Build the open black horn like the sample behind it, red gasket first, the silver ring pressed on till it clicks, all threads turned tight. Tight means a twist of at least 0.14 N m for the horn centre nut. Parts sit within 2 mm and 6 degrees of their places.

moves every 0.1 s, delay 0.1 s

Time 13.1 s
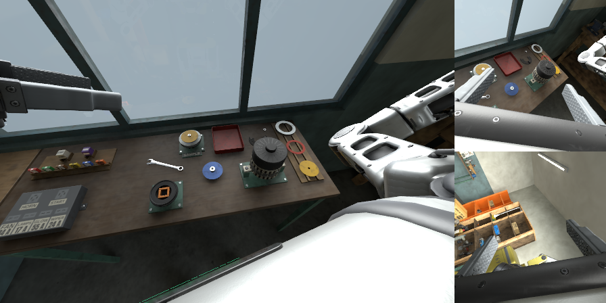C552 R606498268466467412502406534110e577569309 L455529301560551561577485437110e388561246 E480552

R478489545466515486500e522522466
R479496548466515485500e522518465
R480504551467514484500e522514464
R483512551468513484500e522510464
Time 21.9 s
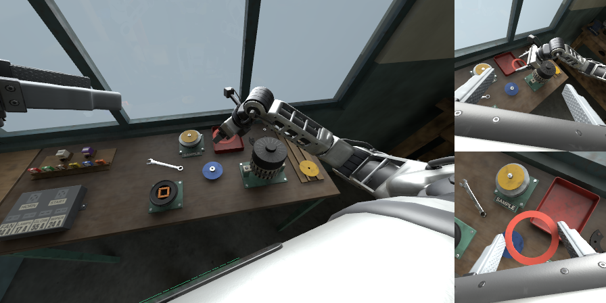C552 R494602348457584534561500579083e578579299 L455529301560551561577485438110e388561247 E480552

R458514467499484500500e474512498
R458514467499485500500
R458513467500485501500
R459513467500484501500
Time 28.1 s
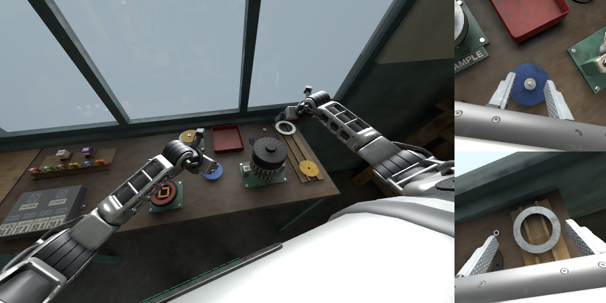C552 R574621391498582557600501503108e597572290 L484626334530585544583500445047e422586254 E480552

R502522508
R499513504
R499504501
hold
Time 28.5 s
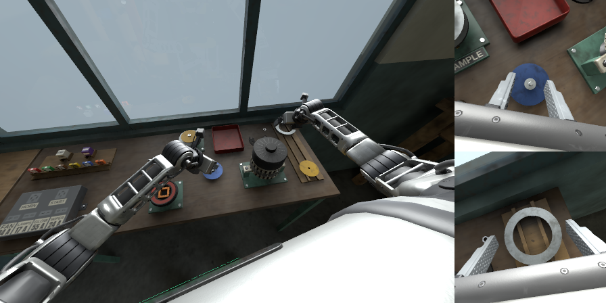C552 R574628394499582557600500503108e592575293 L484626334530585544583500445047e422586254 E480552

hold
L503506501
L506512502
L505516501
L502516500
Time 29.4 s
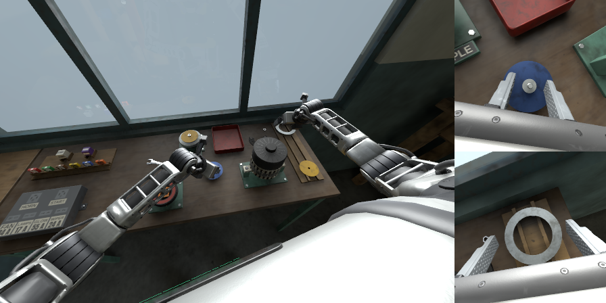C552 R574628394499582557600500503108e592575293 L486635334530585544583500445047e425588253 E480552

L500500500500500501500
L500500500
hold
L499500500500500500460
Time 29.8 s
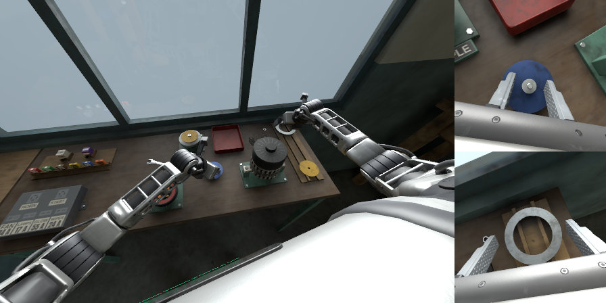C552 R574628394499582557600500503108e592575293 L486635334529585544583500444047e425588253 E480552

L500500500500500500460
L500500500500500500462
hold
L500498500
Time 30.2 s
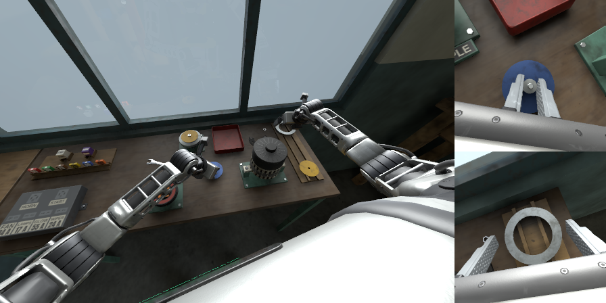C552 R574628394499582557600500503108e592575293 L486635334529585544583500444021e425588253 E480552

L500489500
L499478500
L493467496500502500500
L484463490500505500500
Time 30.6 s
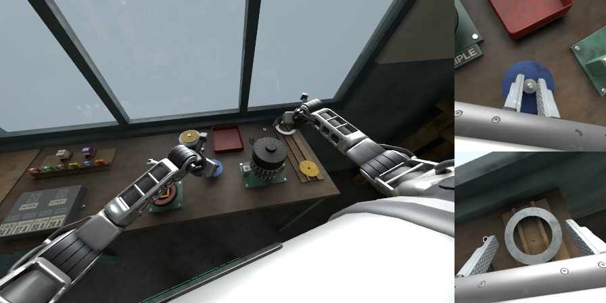C552 R574628394499582557600500503108e592575292 L485629334529585544583500444021e424587254 E480552

L471473483500508500500
L462488476500511499500
L458496473500512499500
L457498473500512500500
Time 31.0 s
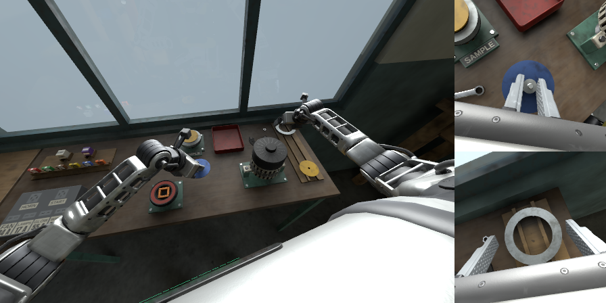C552 R574628394499582557600500503108e592575292 L472620326535585540575500434021e411583249 E480552

L457499472500512500500
L457498473500512500500
L458498473499512500500
L458499473499511500500
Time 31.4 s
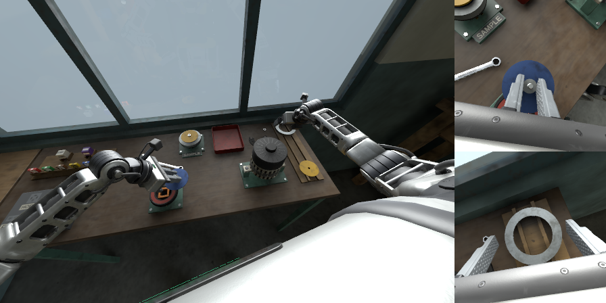C552 R574628394499582557600500503108e592575293 L454619314542585533562500422021e395577236 E480552

L459500474500511500500
L463500477500510500500
L474506483500508500500
L485511490
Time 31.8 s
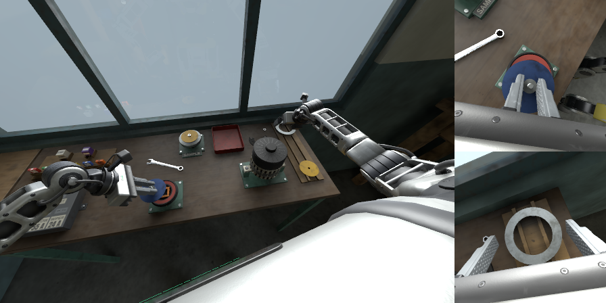C552 R574628394499582557600500503108e593575293 L437619303546585526549500413021e384568224 E480552

L494508496500502500500
hold
hold
hold
L509500505
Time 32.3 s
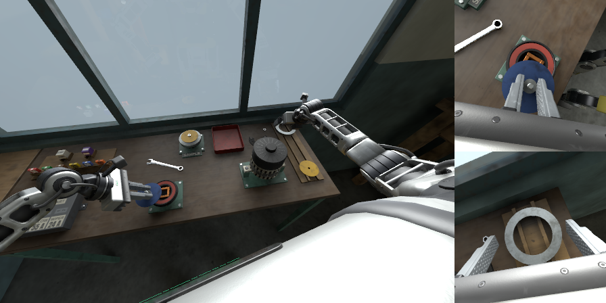C552 R574628394499582557600500503108e592575293 L435622302547585525547500412021e383567221 E480552

L517501509
L521501511
L520502511
L513505507
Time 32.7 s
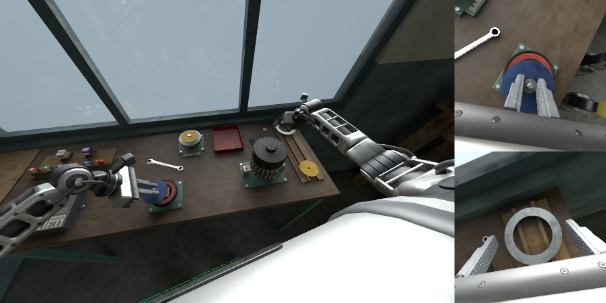C552 R574628394499582557600500503108e592575292 L440622305547585525547500412021e386570225 E480552

L505508502
L501508500
L500507500
L500504500
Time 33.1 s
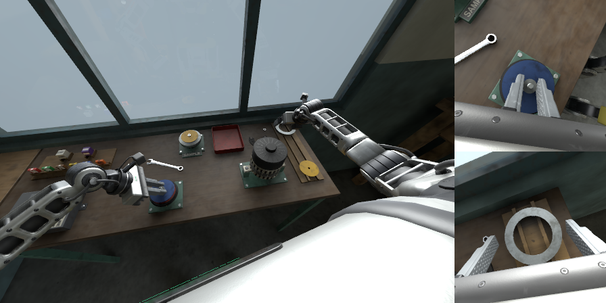C552 R574628394499582557600500503108e592575293 L444625307547585525547500412021e388573228 E480552

hold
hold
L499503500500494501500
L499503501500488501500
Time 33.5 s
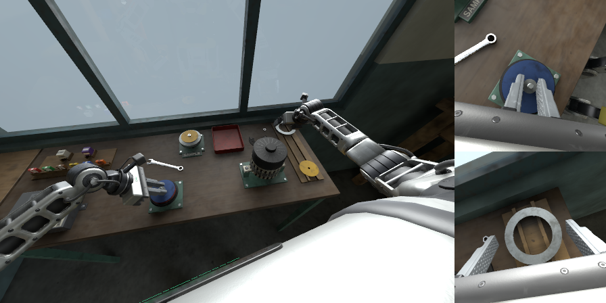C552 R574628394499582558600500503108e592575293 L444626307547585525547500412021e388573228 E480552

L499503501500485500500
L499503501500485500500
L499503500499486500500
R500500500 L499504500499486500500e505508493
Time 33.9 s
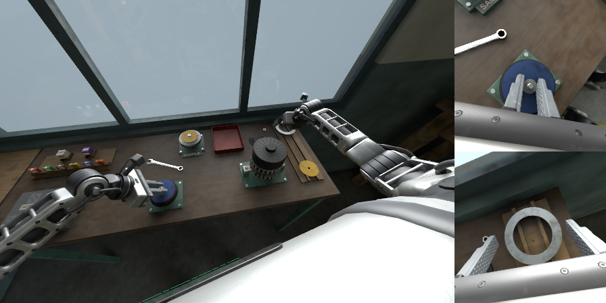C552 R574628394499582557600500503108e592575293 L444625307541584535565500424021e388573224 E480552

L499504500499485500500
L498504500499485501500
L498504499499486501500
L498504499499487500500
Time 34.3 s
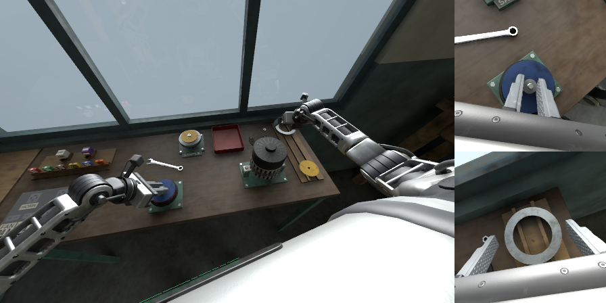C552 R574628394499582557600500503108e592575293 L444625307533584543579500439021e390576221 E480552

L498503499499491500500
hold
hold
L498504499499494501500
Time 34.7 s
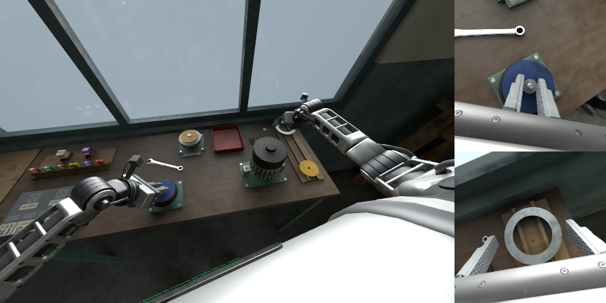C552 R574628394499582557600500503108e592575293 L444625308529584546585500447021e391578220 E480552

L498504499499488501500
L497504499499486500500
L497504499499486500500
L497504498499485501500
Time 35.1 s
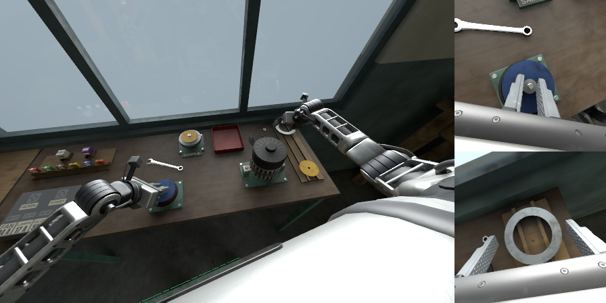C552 R574628394499582557600500503108e592575293 L443625308521584550592500461021e393580219 E480552

L497504498499485501500
L497504499499485500500
L498504499498485500500
L498504499498486500500
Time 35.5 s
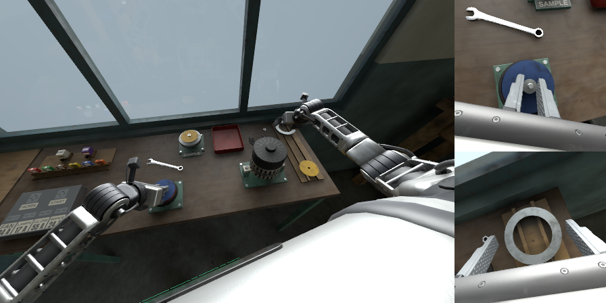C552 R574628394499582557600500503108e592575293 L443625308510584553598500481021e398584218 E480552

L498504499499487500500
L498504499499491501500
hold
L499504499499499500500
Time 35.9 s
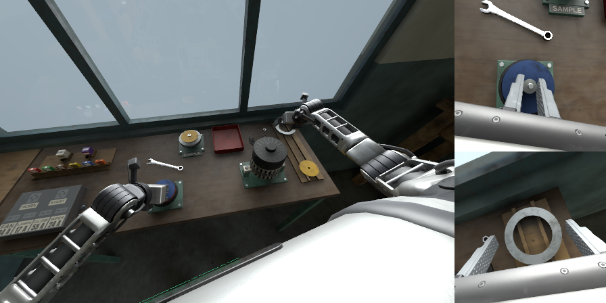C552 R574628394499582557600500503108e592575293 L443625308502584554600500496021e402588218 E480552

hold
hold
L500503500499494500500e482484517
L500503500499489500500e466466535
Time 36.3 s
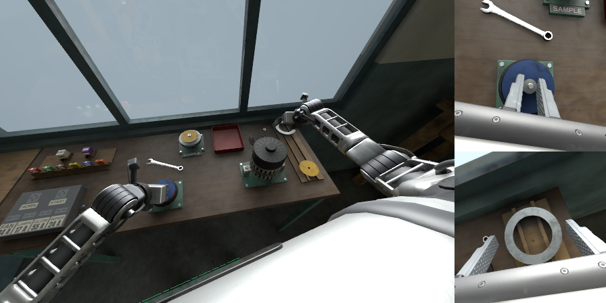C552 R574628394499582558600500503108e592575293 L443625308502584554600500498021e403588218 E480552

L498503499499486500500e468460542
L497503499499485500500e480466538
L496503499499485500500e491476531
L496503499499486501500e498486525
